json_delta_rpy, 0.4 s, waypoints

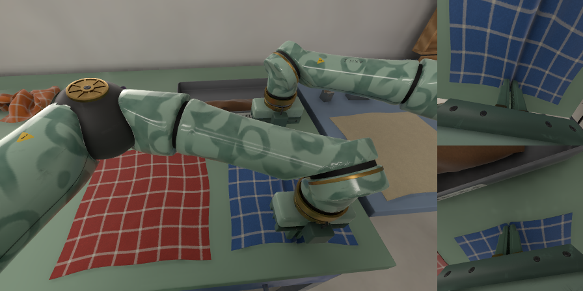R 562 -179 874, 1 -1 -100, -5 -100 1, 2. L 312 -163 874, 1 0 -100, -3 -100 0, 5. Base. Head -5 48. Camera 181 -7 1282, 67 -6 -74, -9 -100 0

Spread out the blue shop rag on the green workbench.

{"right": {"position": {"x": 0.5, "y": -1.0, "z": 5.0}, "rotation": {"roll": -0.2, "pitch": 0.1, "yaw": 0.1}, "grip": 0.00}, "left": {"position": {"x": 0.2, "y": 0.5, "z": 5.1}, "rotation": {"roll": 0.6, "pitch": -0.1, "yaw": 0.0}, "grip": 0.06}, "base": {"forward": 0.0, "left": 0.2, "turn_left": 0.0}, "head": {"pan": 0.3, "tilt": 0.0}}
